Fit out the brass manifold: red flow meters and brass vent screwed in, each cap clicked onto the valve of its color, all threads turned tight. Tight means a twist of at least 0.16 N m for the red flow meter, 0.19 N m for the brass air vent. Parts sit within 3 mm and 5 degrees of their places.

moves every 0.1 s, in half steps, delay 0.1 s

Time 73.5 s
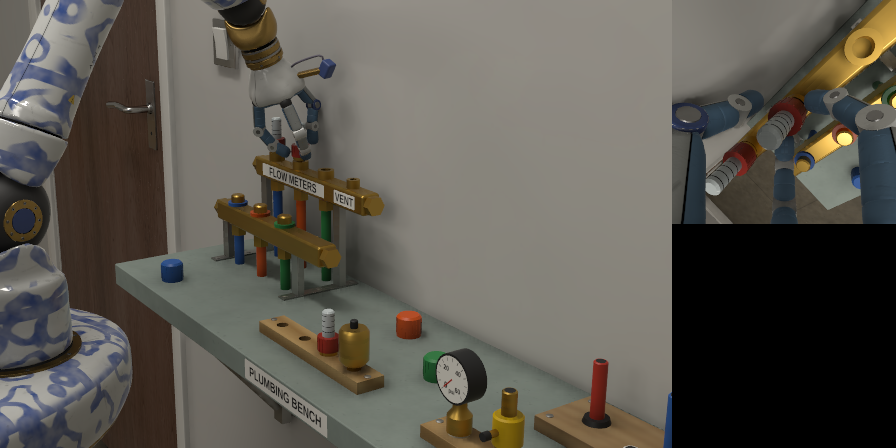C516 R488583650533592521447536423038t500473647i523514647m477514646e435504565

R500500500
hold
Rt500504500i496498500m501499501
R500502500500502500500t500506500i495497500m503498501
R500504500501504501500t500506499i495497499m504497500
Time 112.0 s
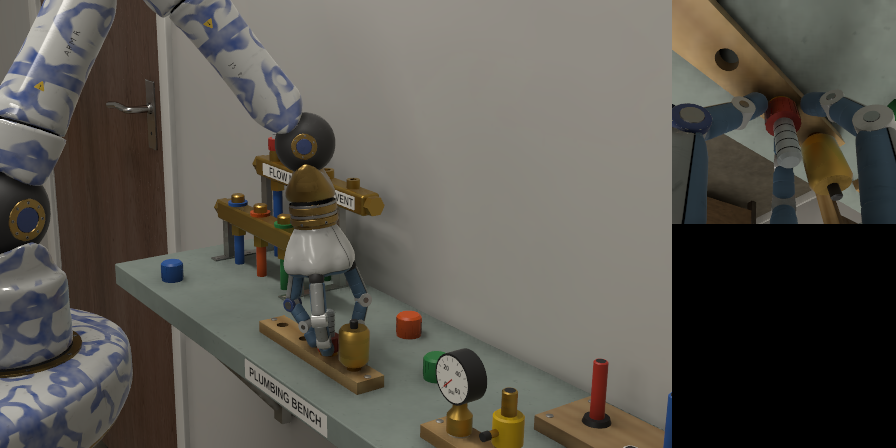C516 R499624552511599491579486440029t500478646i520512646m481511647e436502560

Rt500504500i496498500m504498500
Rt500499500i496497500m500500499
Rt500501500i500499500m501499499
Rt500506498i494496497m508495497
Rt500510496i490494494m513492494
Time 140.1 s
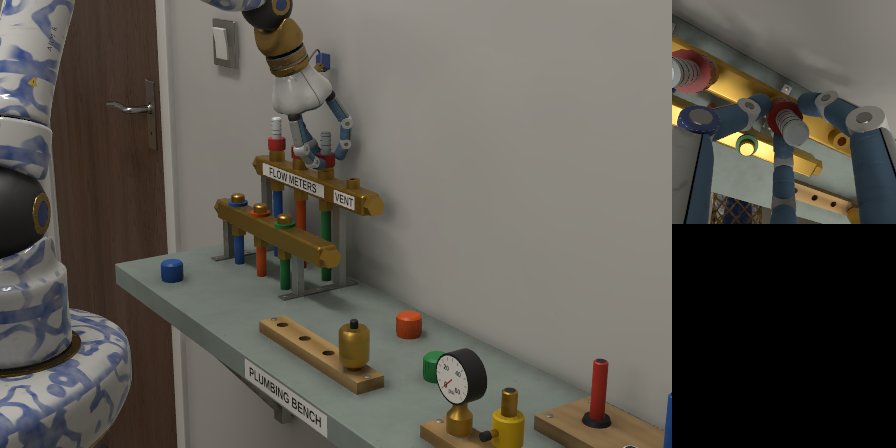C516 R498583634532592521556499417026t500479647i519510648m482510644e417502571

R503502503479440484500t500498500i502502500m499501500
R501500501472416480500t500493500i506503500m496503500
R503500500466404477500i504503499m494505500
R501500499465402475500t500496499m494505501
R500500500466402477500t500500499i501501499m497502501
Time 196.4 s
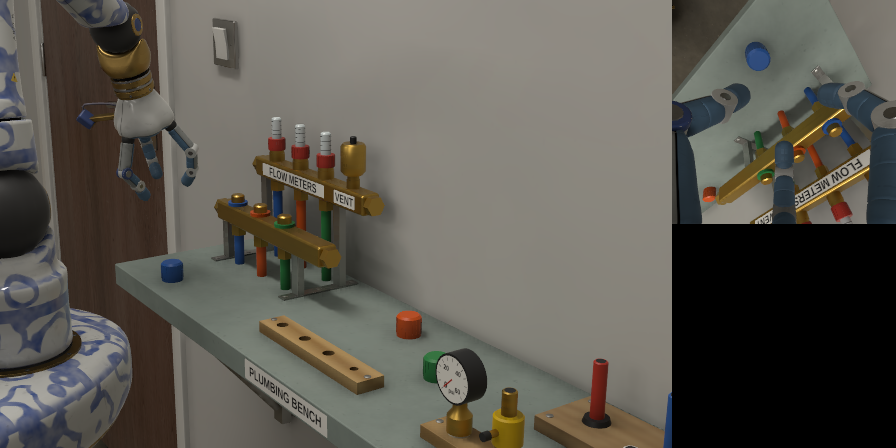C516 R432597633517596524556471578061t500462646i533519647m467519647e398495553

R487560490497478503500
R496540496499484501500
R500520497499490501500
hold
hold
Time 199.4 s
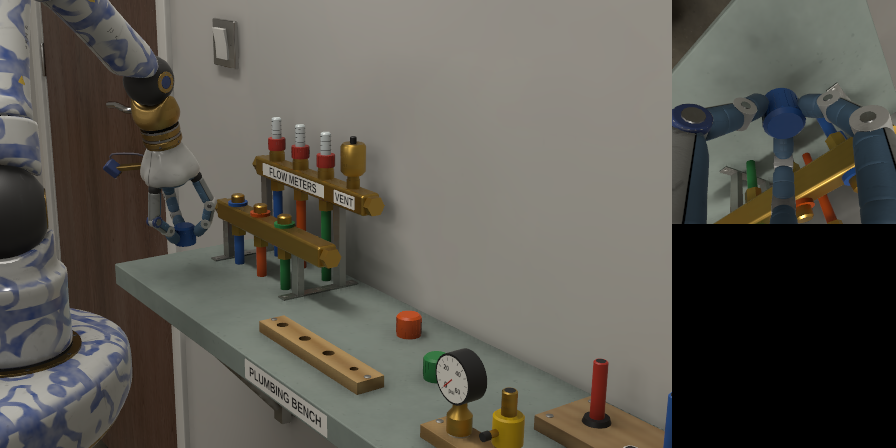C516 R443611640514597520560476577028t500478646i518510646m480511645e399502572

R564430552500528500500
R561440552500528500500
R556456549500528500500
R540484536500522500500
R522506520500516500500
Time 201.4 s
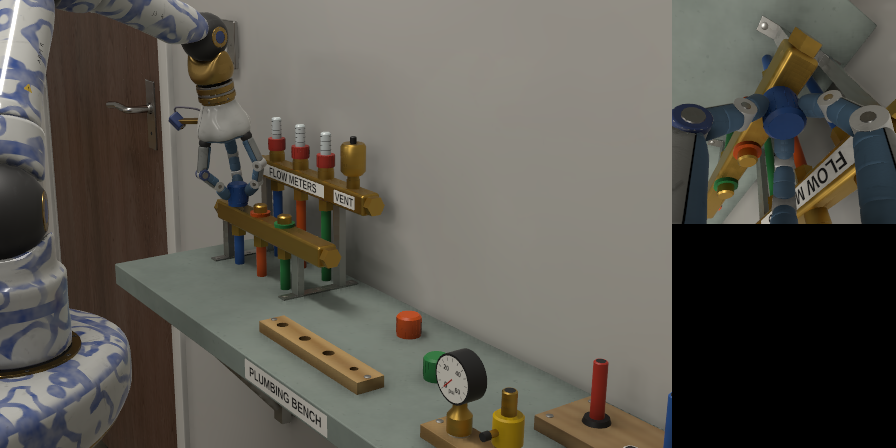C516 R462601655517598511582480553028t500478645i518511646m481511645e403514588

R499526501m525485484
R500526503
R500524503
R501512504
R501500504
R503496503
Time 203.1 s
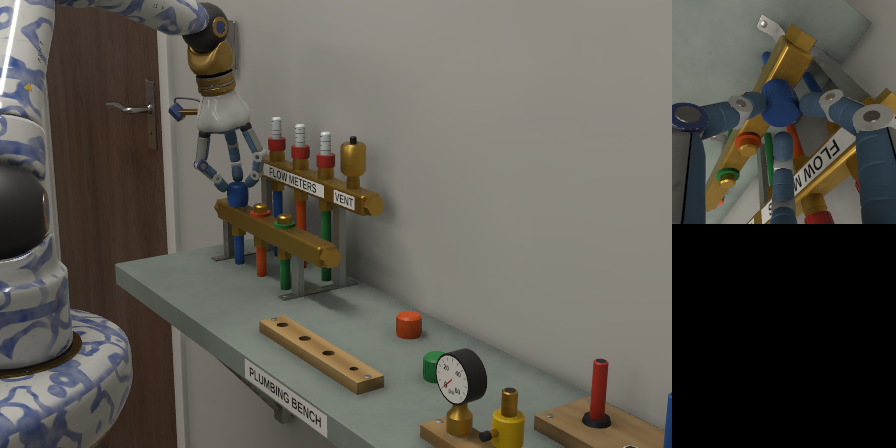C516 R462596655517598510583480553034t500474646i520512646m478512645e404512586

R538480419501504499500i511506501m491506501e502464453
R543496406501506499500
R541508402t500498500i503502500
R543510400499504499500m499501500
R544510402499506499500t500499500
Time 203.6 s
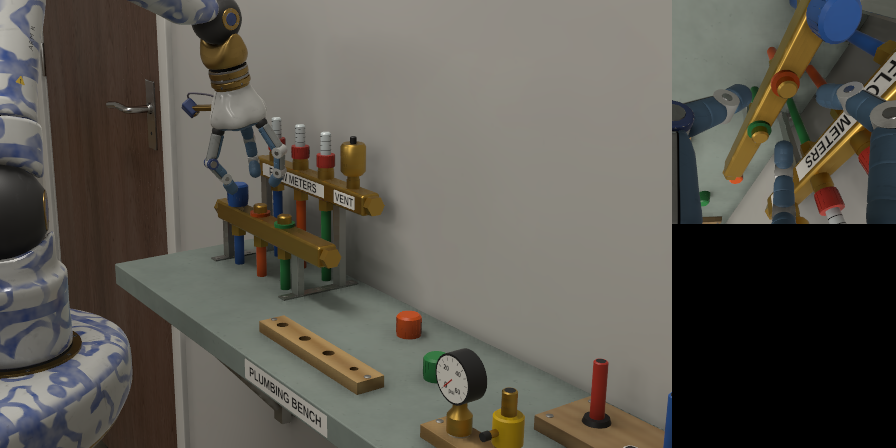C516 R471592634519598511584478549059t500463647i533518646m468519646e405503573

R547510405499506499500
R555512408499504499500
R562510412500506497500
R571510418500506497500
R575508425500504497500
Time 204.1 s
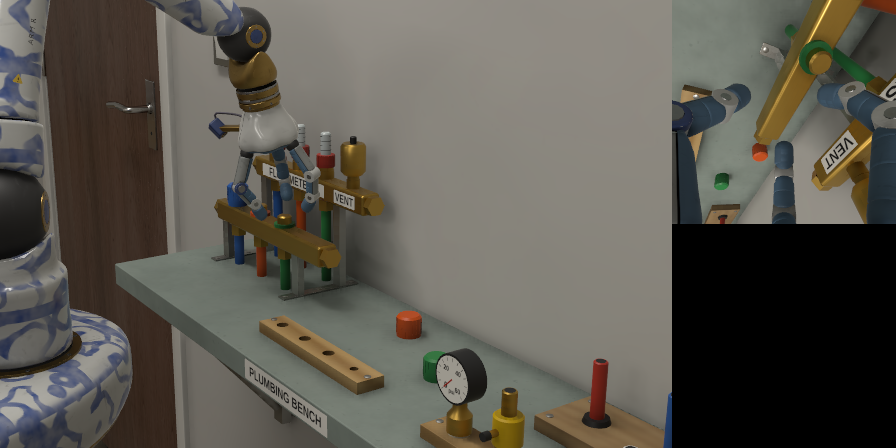C516 R485595609520597511586477545060t500462647i533519646m467519646e411498562

R582510429500506497500
R583510431
R583514434500504497500e548516521
R582520435500506497500
R567532440500506497500
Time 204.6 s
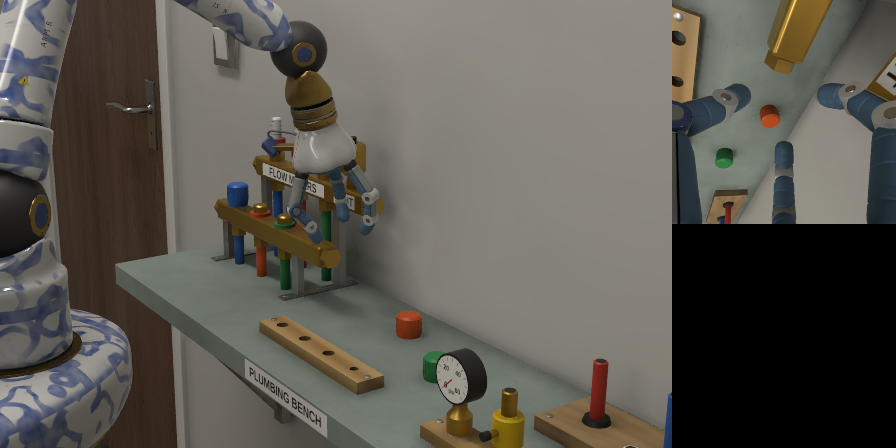C516 R506598590522597511588475541060t500462647i533519646m467519646e422499563

R552538450500504497500
R532536469500504497500
R514532486
R504518496501502499500
R500506497
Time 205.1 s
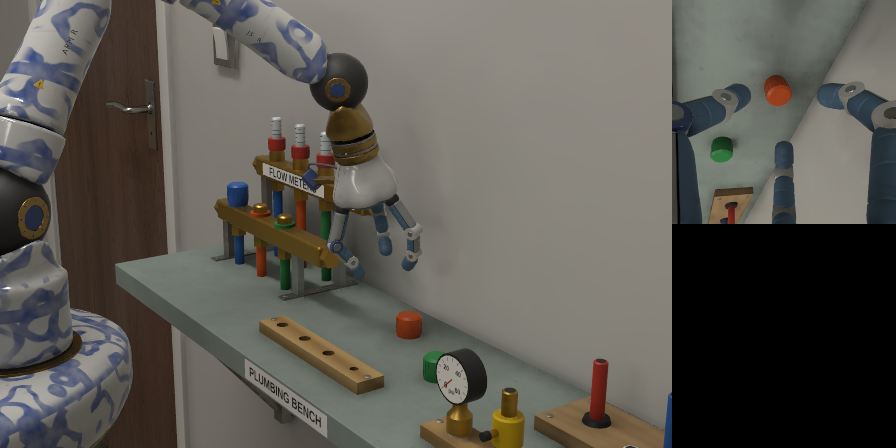C516 R518607579524597510589474538060t500462647i533519646m467519646e433504566

hold
hold
R506510500t500503500i498499500m502499500
R514526497t500505500i496498500m504498500
R526546495t500505500
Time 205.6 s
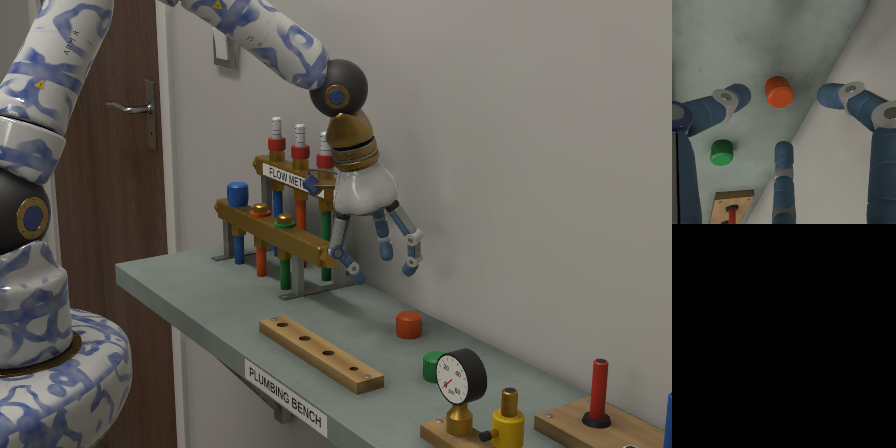C516 R519610579524597510589474537058t500463647i532519646m468519646e436505567

R531558492t500505500i496498500m504498500
R531560492t500505500i496498500m503498500
R527554493t500505500i496498500m503498500
R517540495t500505500i496498500m503498500
R509528497t500505500i496498500m503498500
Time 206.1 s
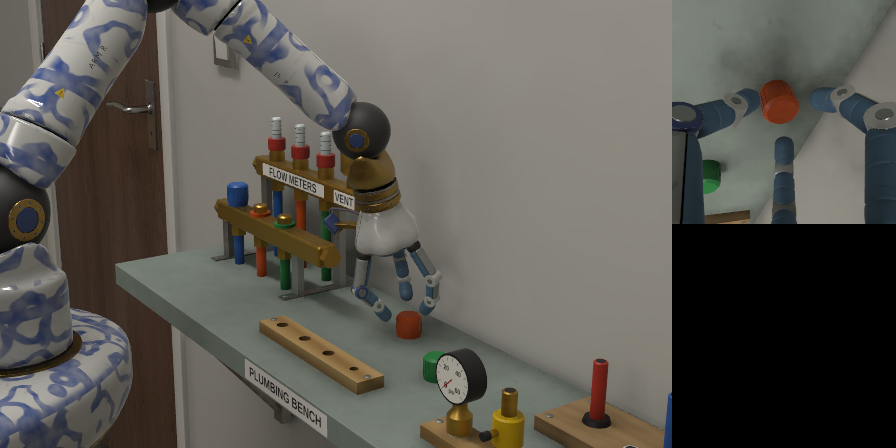C516 R526624577524597510589474537044t500472647i526515646m473516646e447513570

R503514500t500505500i496498500m503498500
Rt500505500i496498500m503498500
Rt500505500i496498500m503498500
Rt500505500i496497500m503498500
Rt500501500i499499500m503498500
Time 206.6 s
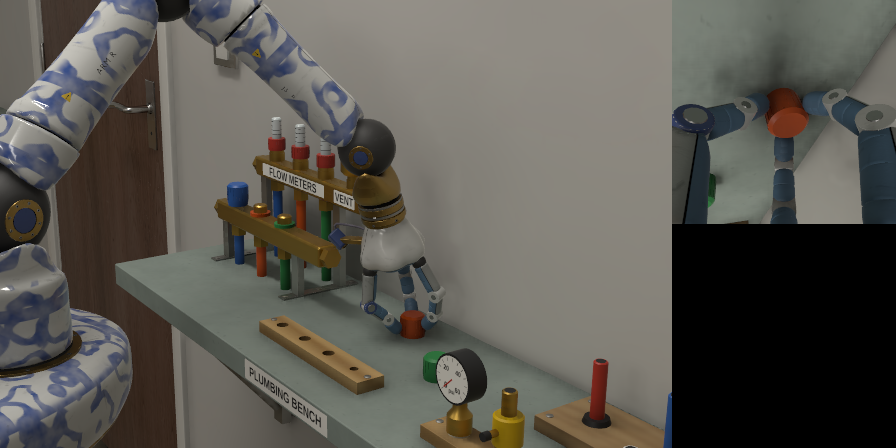C516 R527627577524597510589474537033t500478647i522513646m477513646e448514570

Rt500507497i491494496m509495497
Rt500516492i480488489m519489490
Rt500522488i473484483m527485484
R500498500
R497484500
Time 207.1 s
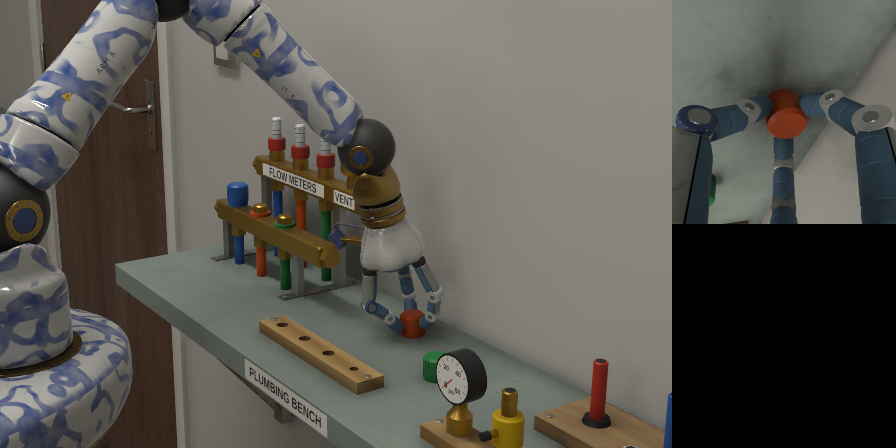C516 R527627577524597510589474537028t500481646i519511646m479512646e448514570

R496466501500498500500
R490442504499496501500i474486484
R480424508499496501500
R462416518499496501500e437462489
R447420526499496501500e428462486
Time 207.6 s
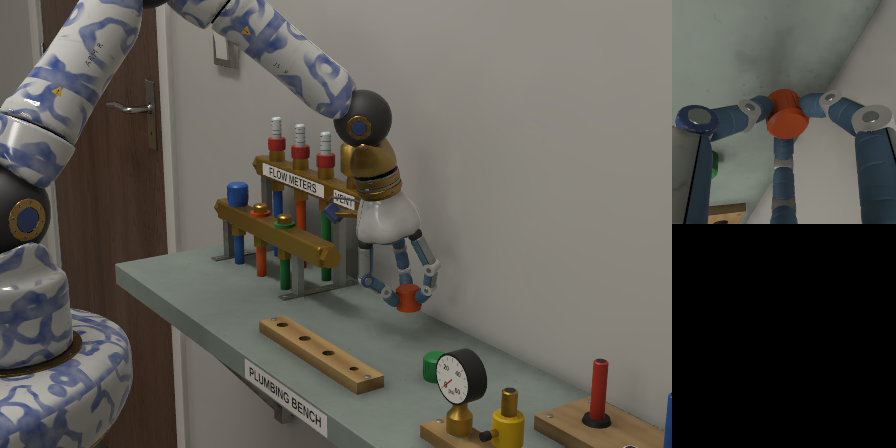C516 R524616578523597511588474540027t500481646i519512646m479512646e442509568

R436428537499494501500e427462482
R427440545
R423452552500496503500
R423462561500494503500
R425470569
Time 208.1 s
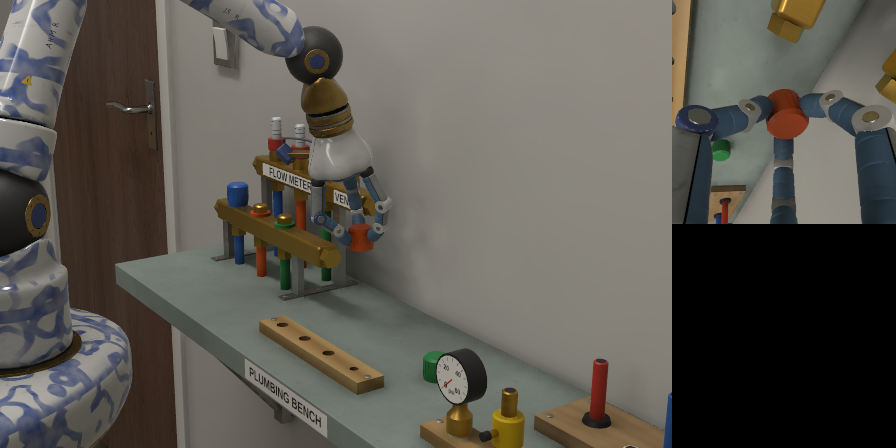C516 R505597590522597511586475544027t500481646i519512646m479512646e420498561

R428478575499496501500
R435484582499494501500
R442488590500494503500e473508526
R448494592500494503500
R452498594
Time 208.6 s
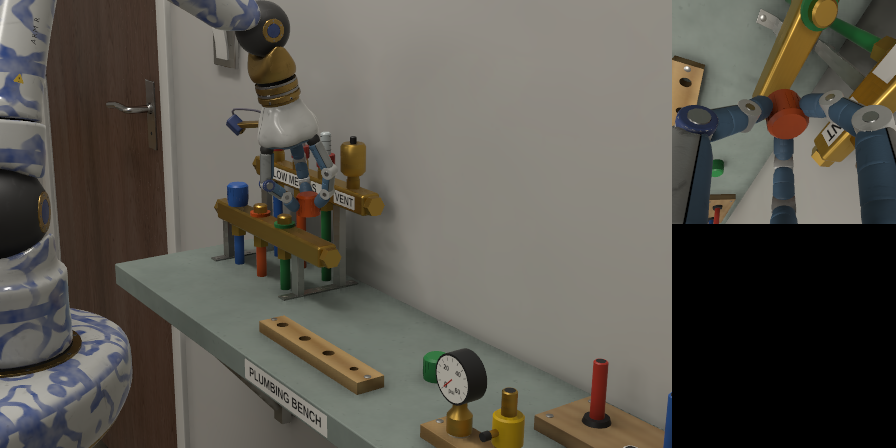C516 R489592609521597511585476547027t500481646i519512646m479512646e413498562

R452500594501496501500
R452502591501494501500
R452504580500494503500
R456508567501496501500
R468514548501496501500
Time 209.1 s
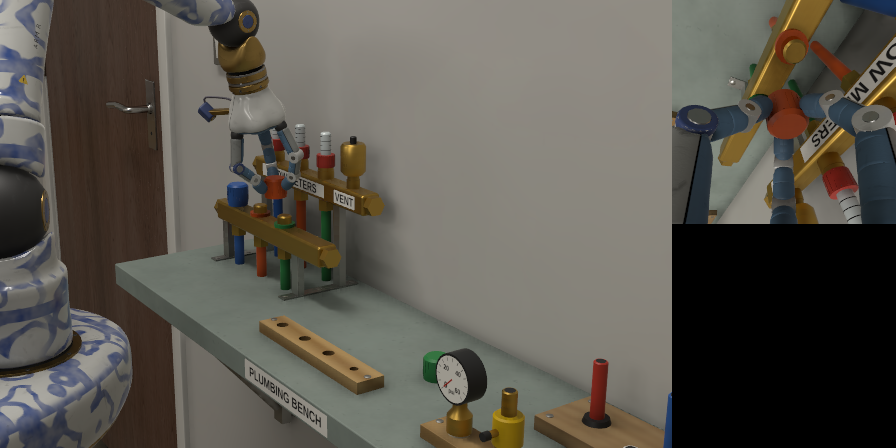C516 R477592633520597511583477551027t500481646i519512646m479512646e408503573

R483518525
R494512508500498500500
hold
hold
hold
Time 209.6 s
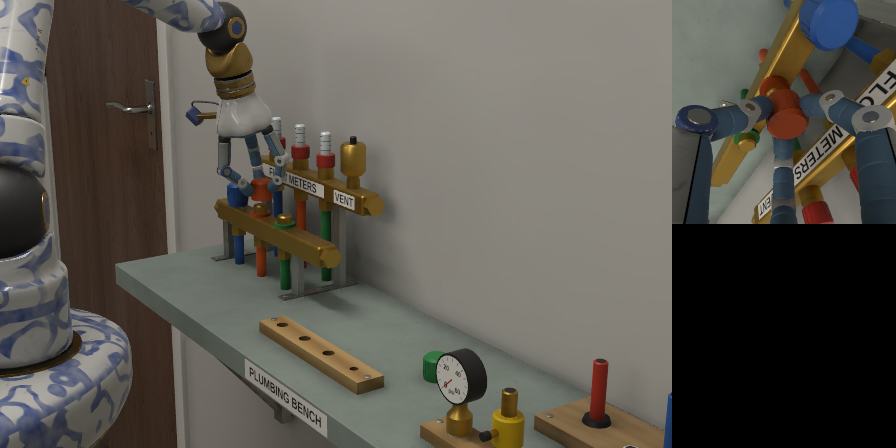C516 R472595640519597512582477553027t500481646i519512646m479512646e406505577

R499504499
R494510497
R496510499i475486485m527487484
R499510499
R501514499
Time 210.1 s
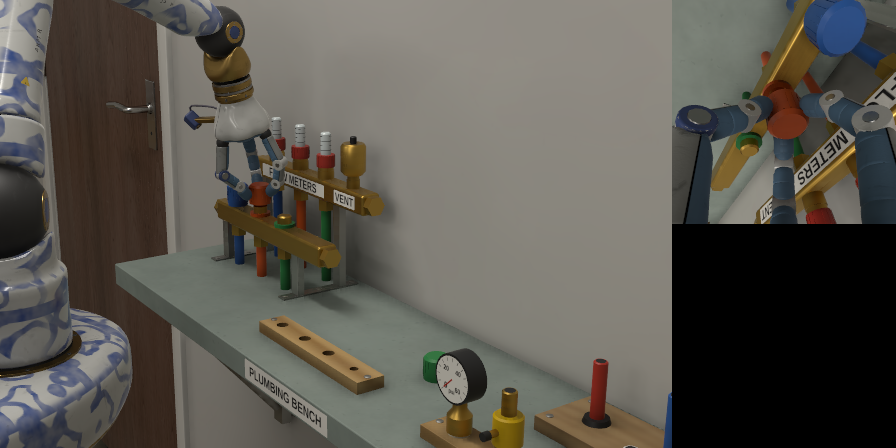C516 R471597640519597512582477553027t500481646i519512646m479512646e406505577

R500518500
R500518500
R500516500
R500514500
R500518500
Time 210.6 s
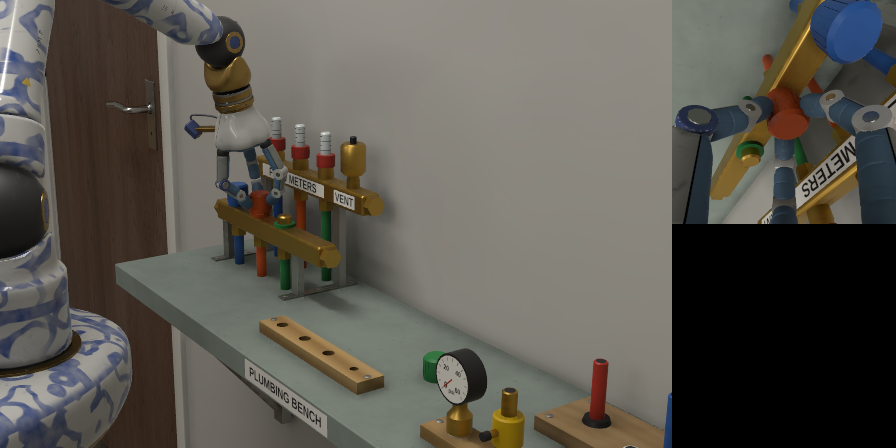C516 R471601639519597512582477553027t500482645i520512645m480513645e407506578

R499524501t500518491i474486485m526486485
R499526501t500519490i475484484m525485485e496510513
R501526501
R501524501
R501512501
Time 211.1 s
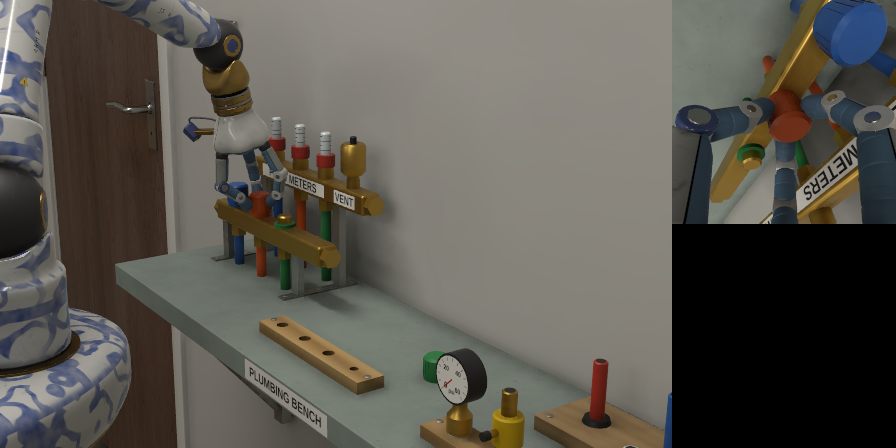C516 R471601639520597513582476553027t500483644i519513645m479514644e406506579

R503500503
R503496503
R501494501
R501494501i475485485
hold
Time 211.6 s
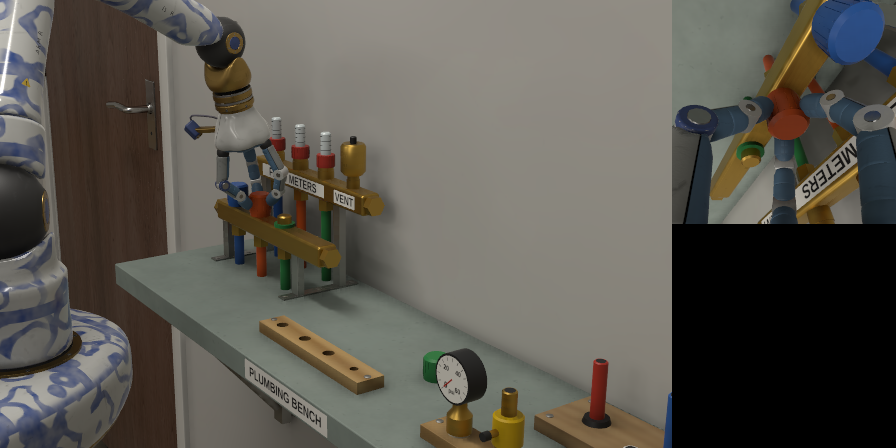C516 R471601639519597512582478553027t500482645i519512645m479512645e406507579

hold
R501492501t500511495i487492494m513493494
Rt500501500i499500500m501500500
R500492500t500499500i501500500m499501500
R500490500t500499499i501501499
R499480499500502500500t500499499i501501499m499501499
R499468493500504500500t500499499i502502499m499501499
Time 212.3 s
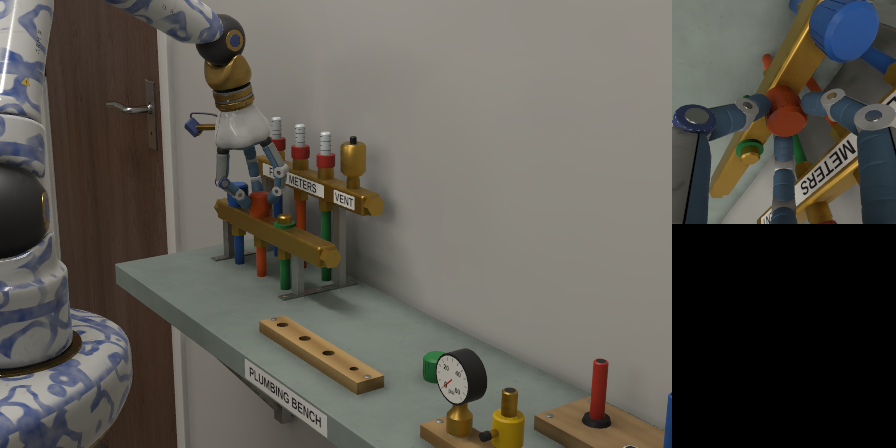C516 R471599639519597512582478553032t500479646i521512646m477513646e406506578

R510464470500506500500t500489501i508505501m492505501
R525468445500508500500t500484501i512507501m488507501
R542486423500508500500i509505501m491505501
R550504413500508500500t500493500i505503501m496502501
R552514410499508499500i502501501
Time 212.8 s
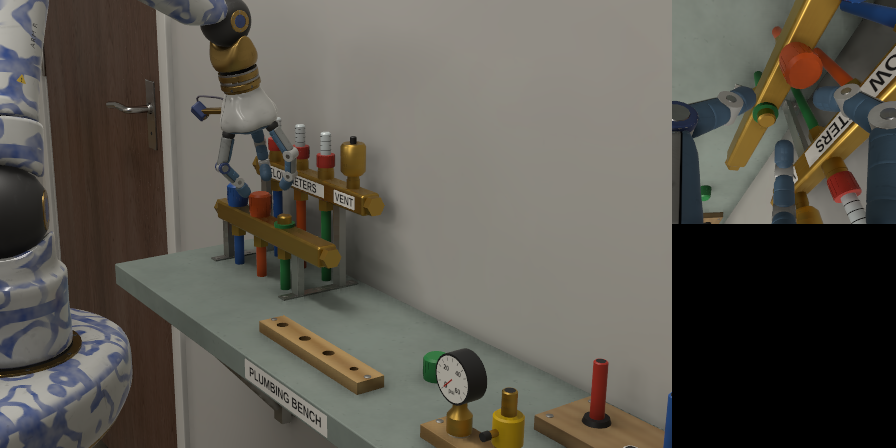C516 R476592629520597511585477548057t500464646i531518646m468519646e407501570

R552516410499510499500t500499500
R552516410500510497500e519492479
R555516410501508499500
R554516412500508500500
R552516410499510499500
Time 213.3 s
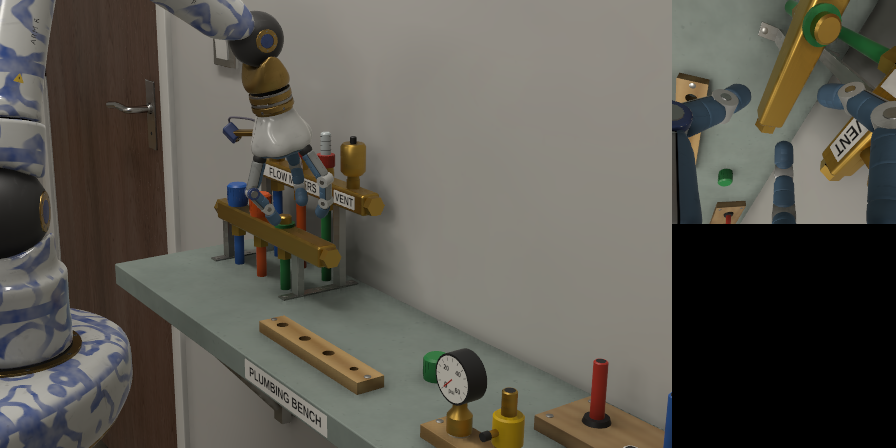C516 R490596605521597511588476541060t500462646i533519647m467519647e413498563

R552516410499510499500
R552516410499508499500
R555516410499508499500
R552516410500510497500
R552516410500510497500
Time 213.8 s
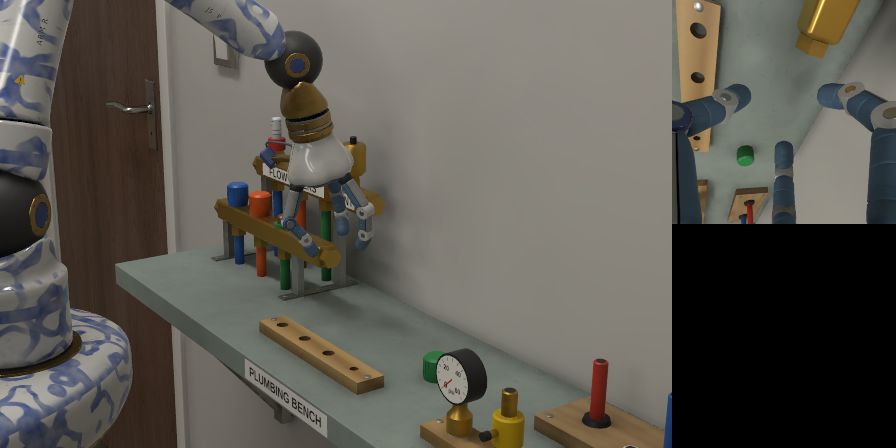C516 R504601581522597509591476534060t500462646i533519647m467519647e422498559

R554516409499508499500
R554516412499508499500
R552516413500510497500
R548514420500510497500
R541514430499508499500e542518498
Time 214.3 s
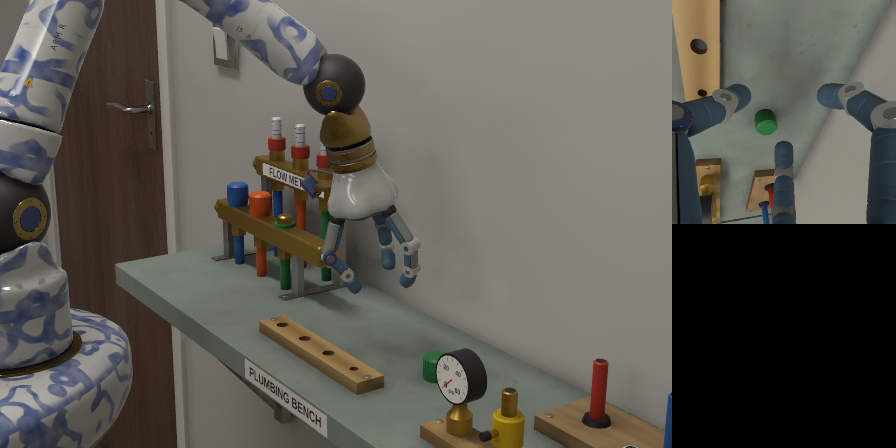C516 R519605555524597507593475526060t500462646i533519647m467519647e436501556

R529512450499506499500e531514501
R517510469501504499500e521510499
R509504486501504499500e510504499
hold
R500500500
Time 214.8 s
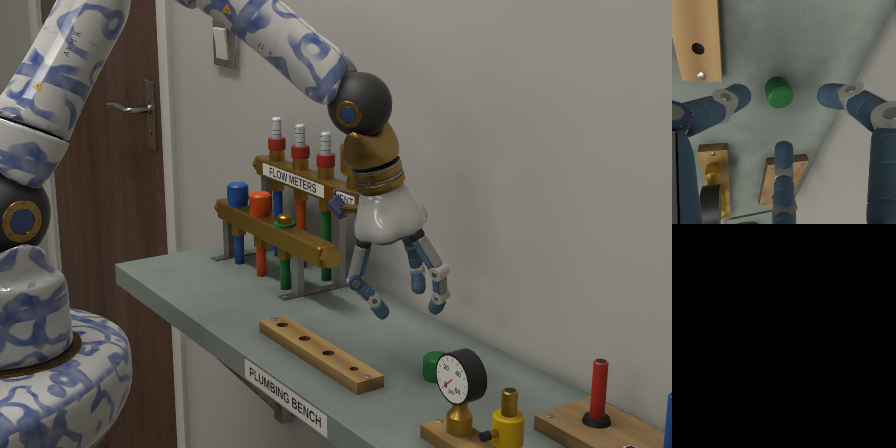C516 R525608545525597506594474521060t500462646i533519647m467519647e441503556

hold
R500502500t500502500i497498500m503498500
R504512499t500504500i495497500m505497500
R511524495t500504500
R523544489t500504500i495497500m505497500
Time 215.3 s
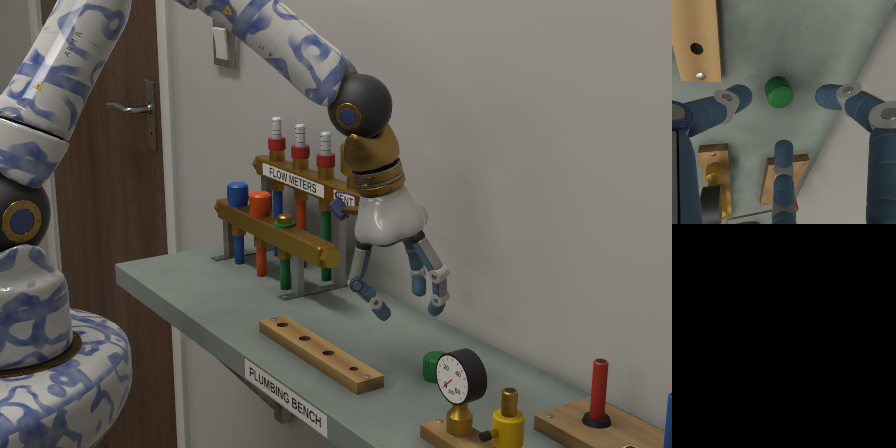C516 R525609545525597506594474521056t500464646i531518647m469518647e442504556

R531558486t500504500i495497500m505497500
R530562488t500504500m505497500
R523554489t500504500i495497500m505497500
R513542493t500504500i495497500m505497500
R509528497t500504500i495497500m505497500
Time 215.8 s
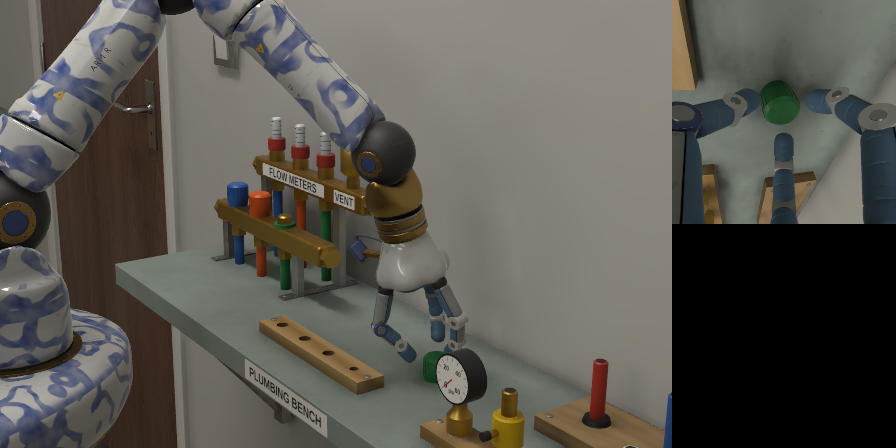C516 R532624542525597506594475521039t500471646i523514647m477513647e456513557

R503514500t500504500i495497500m505497500
Rt500504501i495497500m505497500
Rt500503499i495497498m505497498
Rt500511495i484491491m516491491
Rt500519490i475485483m525485483
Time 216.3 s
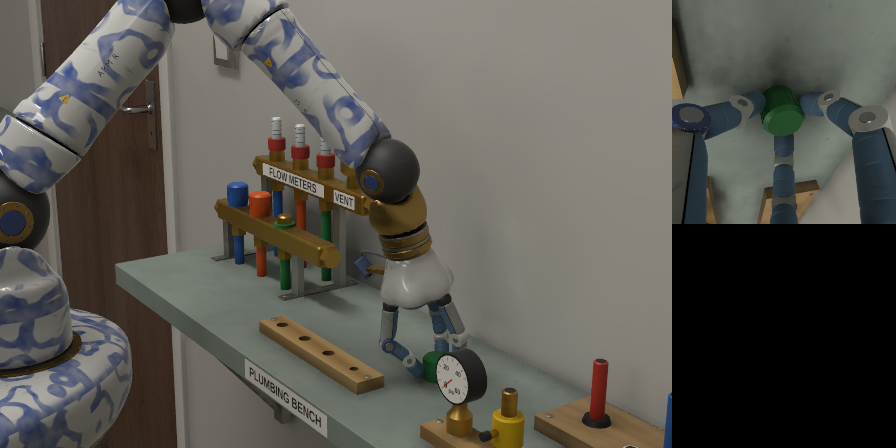C516 R532627542525597506594474521031t500475647i520512648m481511648e457513556

Rt500522489i473484482m527485482
Rt500521490i474485483
Rm525486484
R500498500
R500484503500498500500
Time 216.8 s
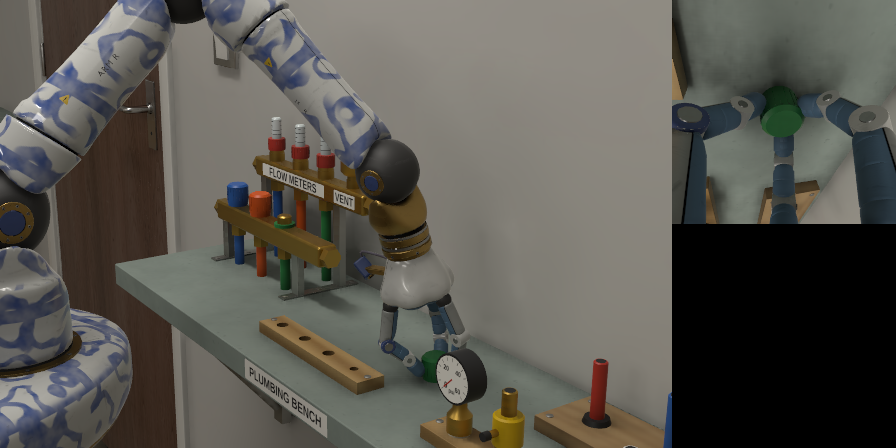C516 R533627542525597506594474521028t500476646i518510646m482510646e457513556

R496466507499494501500
R483446525499492501500
R471436548499492501500
R458438569499492501500
R452446580499490501500
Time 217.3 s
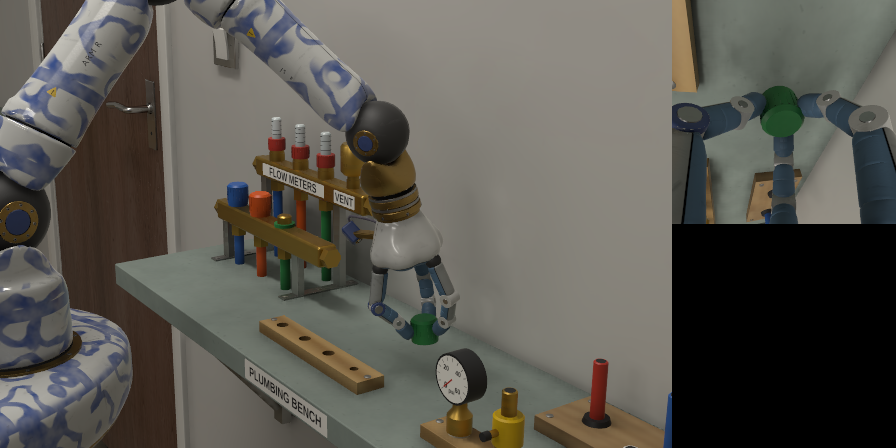C516 R528615549524597507593475527028t500476646i518510646m482510646e449508558

R448456587500490503500e433474517
R446462588501490501500e436480517
R445466590501490501500e439482512
R443466591500490503500e445484506
R445468590500490503500
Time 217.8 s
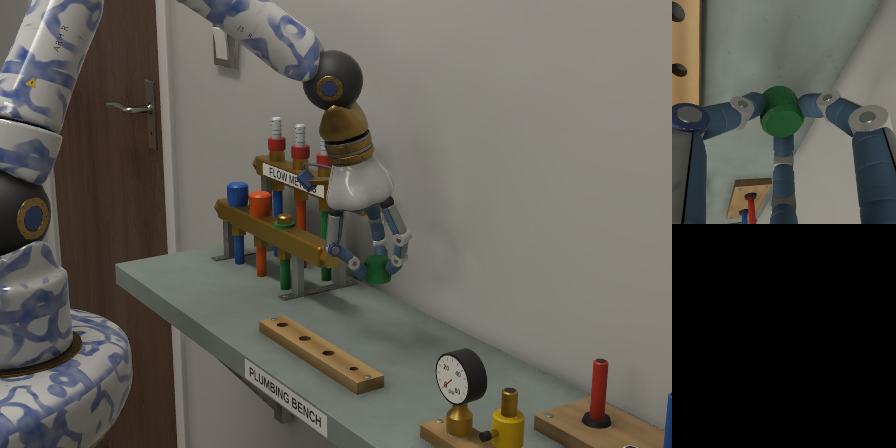C516 R513603575523597509590476536028t500476646i518510646m482510646e428500562

R446468591499490501500
R445466590499490501500
R443466591500492503500
R445466592501492501500
R446468591501490501500
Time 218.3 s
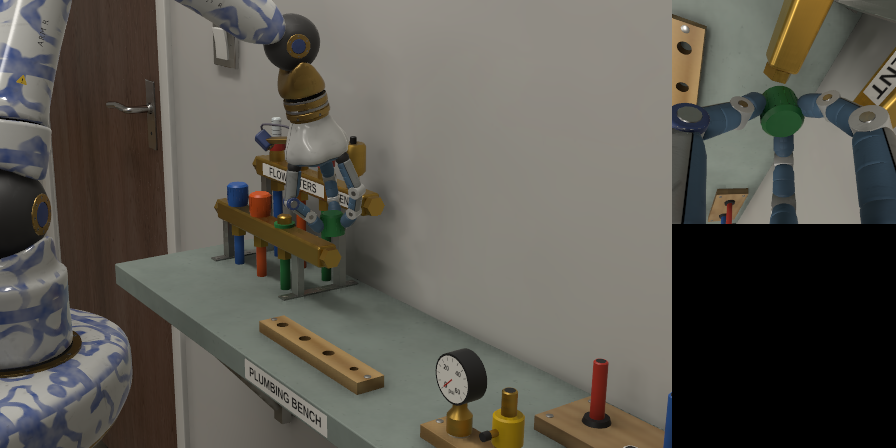C516 R498594599521597510587477543028t500476646i518510646m482510646e417498562

R445472590501490501500
R445478590500490503500e474508525
R450494584500490503500
R458512571501490501500
R474524545501492501500
